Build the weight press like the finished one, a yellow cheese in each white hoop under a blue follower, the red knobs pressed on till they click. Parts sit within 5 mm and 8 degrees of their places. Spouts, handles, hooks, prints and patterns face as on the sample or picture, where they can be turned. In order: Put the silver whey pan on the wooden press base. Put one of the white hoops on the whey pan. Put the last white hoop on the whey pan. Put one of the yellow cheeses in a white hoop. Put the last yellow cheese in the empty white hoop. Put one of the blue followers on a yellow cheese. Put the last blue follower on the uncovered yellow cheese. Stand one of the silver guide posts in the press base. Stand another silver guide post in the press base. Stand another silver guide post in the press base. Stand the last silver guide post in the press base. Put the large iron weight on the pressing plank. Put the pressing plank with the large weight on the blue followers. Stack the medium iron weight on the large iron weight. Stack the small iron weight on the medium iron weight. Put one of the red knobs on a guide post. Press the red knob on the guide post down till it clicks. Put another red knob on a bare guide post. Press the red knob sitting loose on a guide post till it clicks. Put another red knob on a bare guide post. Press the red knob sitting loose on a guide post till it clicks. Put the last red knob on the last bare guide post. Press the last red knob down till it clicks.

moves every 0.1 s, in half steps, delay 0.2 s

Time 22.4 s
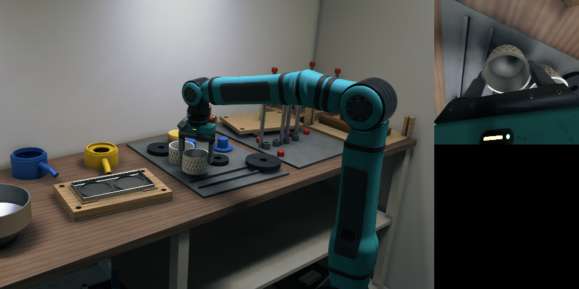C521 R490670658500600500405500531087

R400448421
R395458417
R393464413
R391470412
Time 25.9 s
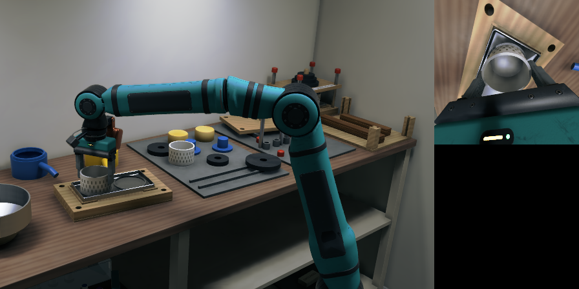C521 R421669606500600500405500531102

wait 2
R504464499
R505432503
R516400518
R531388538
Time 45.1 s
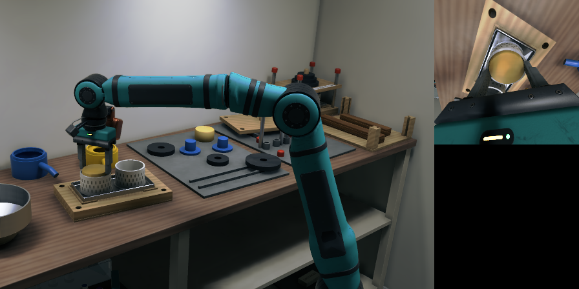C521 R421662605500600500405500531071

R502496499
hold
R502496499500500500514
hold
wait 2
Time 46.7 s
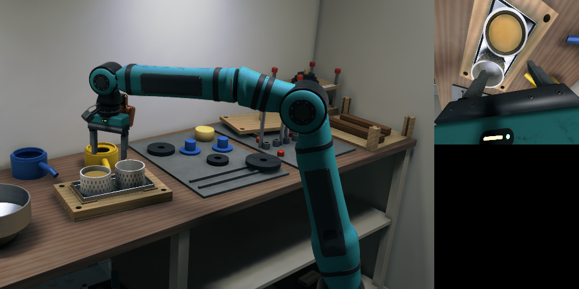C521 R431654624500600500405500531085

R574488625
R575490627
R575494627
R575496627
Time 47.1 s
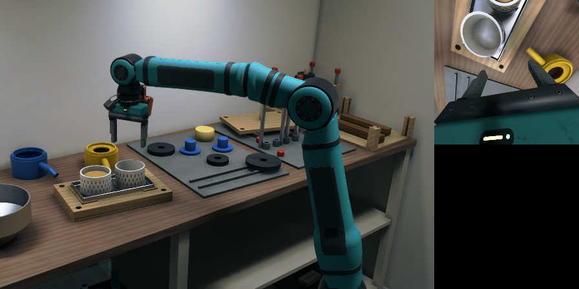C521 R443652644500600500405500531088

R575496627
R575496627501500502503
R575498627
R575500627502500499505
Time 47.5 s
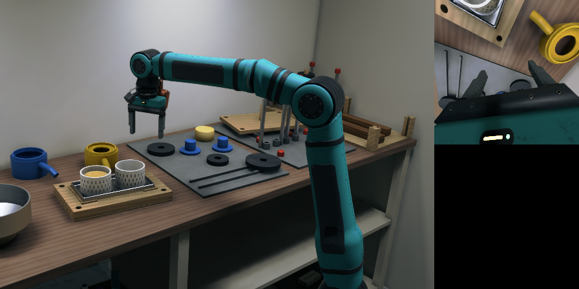C521 R454652664500600500405500531088

R575502627502500499500
R575504627
R577506626
R577508626
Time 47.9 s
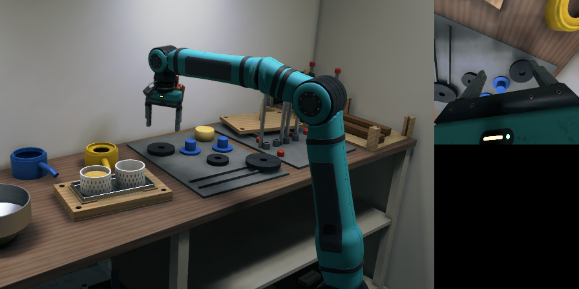C521 R465653684500600500405500531093

R576510625
R574510625
R574512625
R575516627
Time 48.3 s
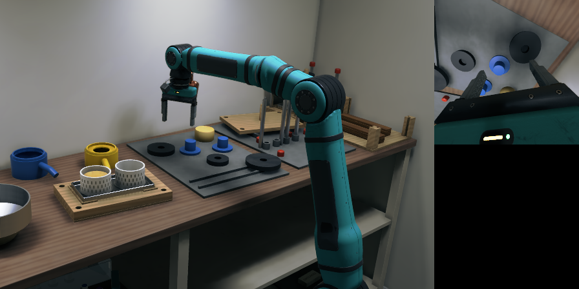C521 R477655704500600500405500531093

R574520625
R574522623
R570528618
R564532607
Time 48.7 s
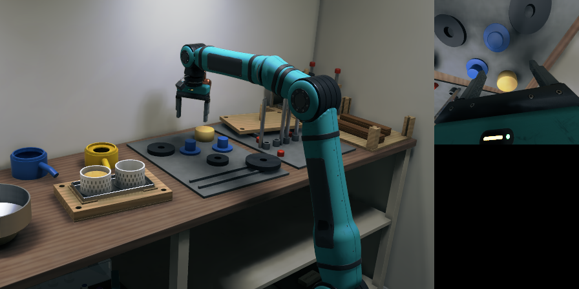C521 R488658724500600500405500531093

R550534583
R535532556
R520526529
R510520511
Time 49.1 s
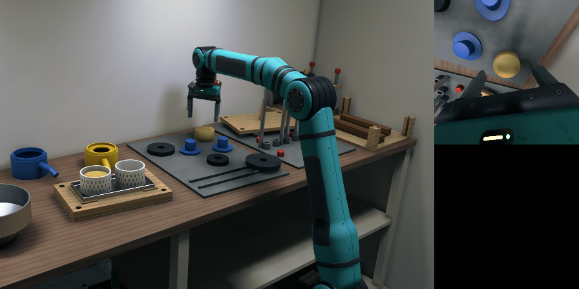C521 R497664739500600500405500531093

R505512503
hold
hold
hold
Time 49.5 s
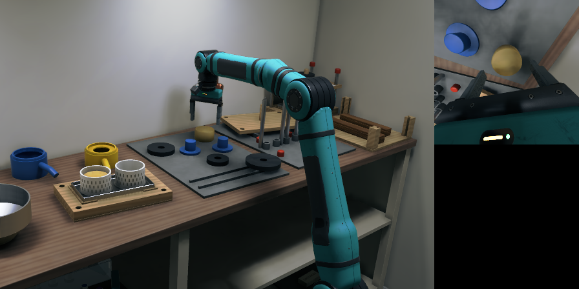C521 R498666741500600500405500531093

hold
R502516499
R502534499
R500544500
R499538498
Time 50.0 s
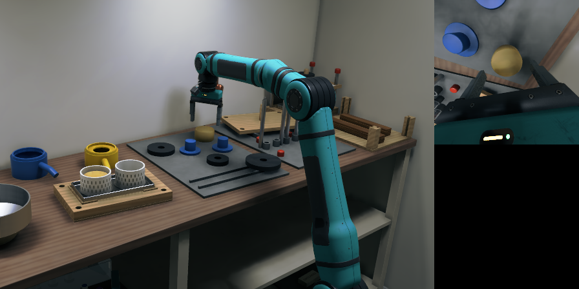C521 R498669741500600500405500531093

R501524497
hold
hold
R502498499500500500497
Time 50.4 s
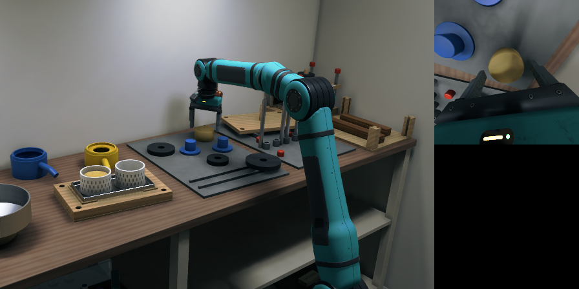C521 R498674741500600500405500531093

R502498499500500500496
hold
R502498499500500500497
hold
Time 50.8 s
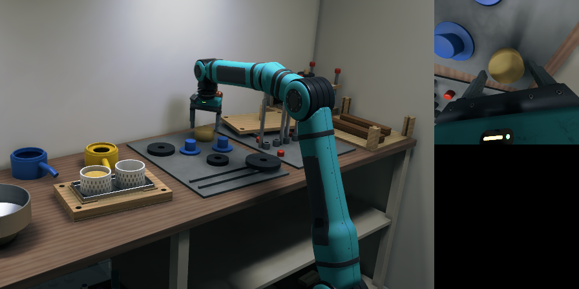C521 R498674741500600500405500531089

R502498499500500500497
hold
R501496497500500500497
hold
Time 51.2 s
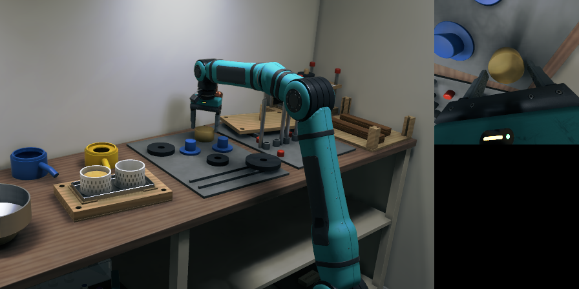C521 R498674741500600500405500531083

R501496497500500500497
hold
R502498499500500500497
hold
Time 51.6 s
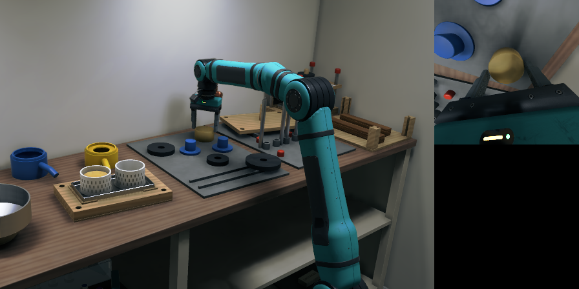C521 R498674741500600500405500531077

R502498499500500500497
hold
R502498499501500502497
hold
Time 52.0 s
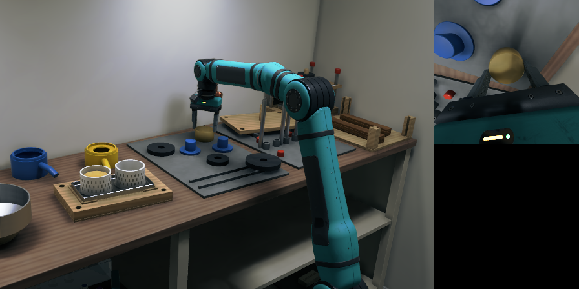C521 R498674741500600500405500531072

hold
R502498499500500500496
R501498497500500500509
hold
hold
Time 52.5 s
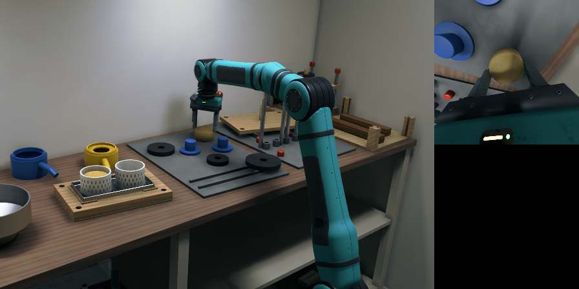C521 R498674741500600500405500531071

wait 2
R496470489
R489444474
R477424442
R465420411
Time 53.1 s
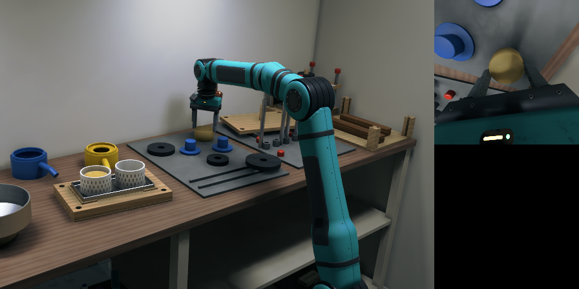C521 R497672739500600500405500531071

R453428387
R446438374
R445446369
R444454367
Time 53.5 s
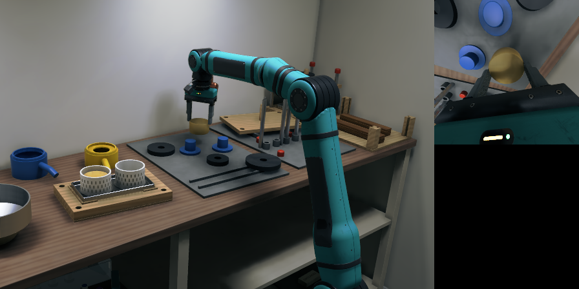C521 R490660724500600500405500531071

R444458367
R443460365
R443462365
R443462363
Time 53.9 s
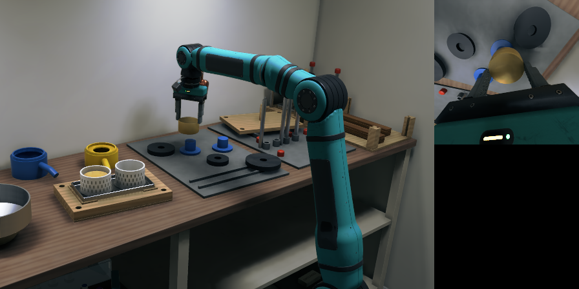C521 R481654703500600500405500531071

R443466363
R443466363
R443468363
R443472363
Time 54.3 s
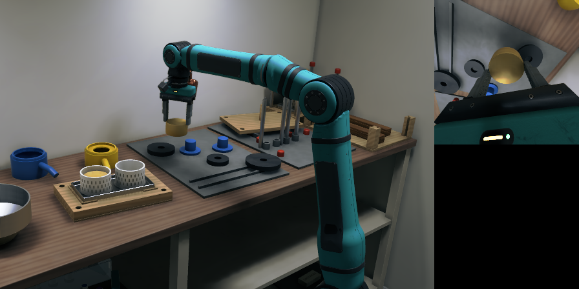C521 R471649682500600500405500531071

R443474363
R443476363
R440478362
R440482362
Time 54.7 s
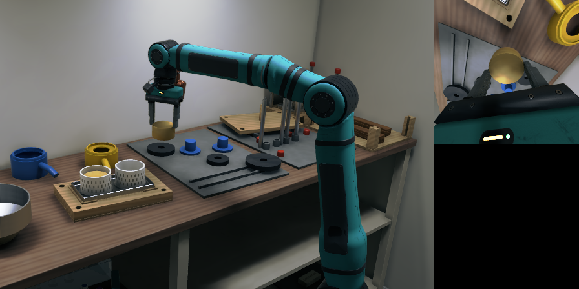C521 R462645660500600501405500531071

R440486362
R442490361
R444498367
R449506376
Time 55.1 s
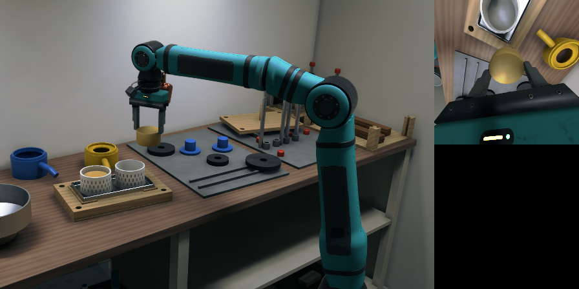C521 R452643639500600501405500531071

R460514402
R471518430
R483520461
R492518482
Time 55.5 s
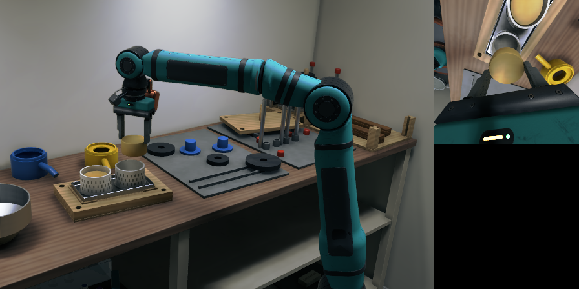C521 R445645622500600500405500531071

R499512492
hold
hold
R502496499
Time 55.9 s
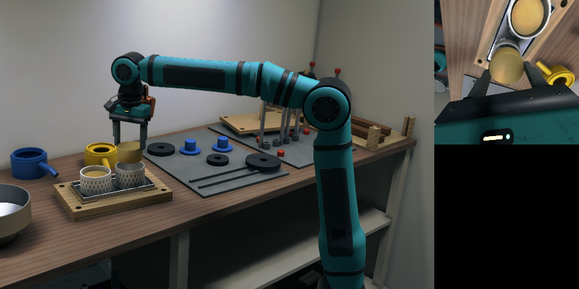C521 R444648620500600500405500531071

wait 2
R502516499498500501500
R502536499496500501500
R502554499
R504560501
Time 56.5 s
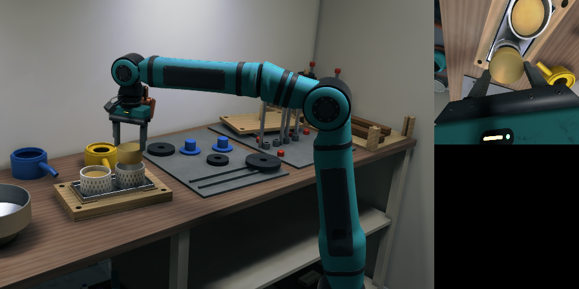C521 R443650619500600499405500531071

R504556501
R504546499
R502530499
hold
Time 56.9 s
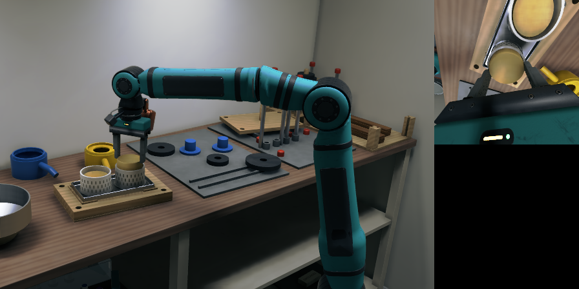C521 R444660620500600498405500531071

hold
hold
hold
R504496499500500500514
hold
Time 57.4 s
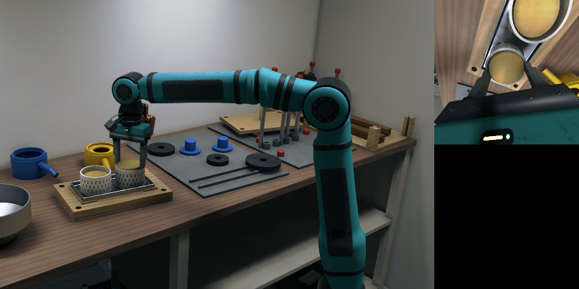C521 R443662620500600498405500531071

hold
R502498499
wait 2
R511478515
R520458536
R537448568
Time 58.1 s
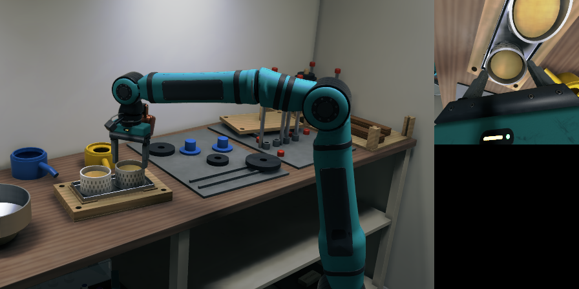C521 R444662620500600498405500531085

R550452595502500499497
R558466614
R564476624502500499497
R567484628
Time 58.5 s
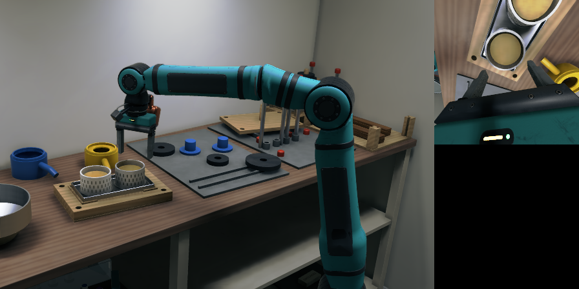C521 R449655631500600498405500531082

R567490630502500499497
R567496630
R567502630502500499497
R567506630
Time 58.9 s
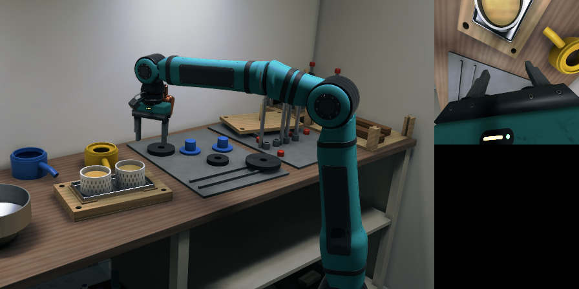C521 R459653651500600498405500531076

R567510630503500501497
R567514630
R567520630502500499497
R565526628
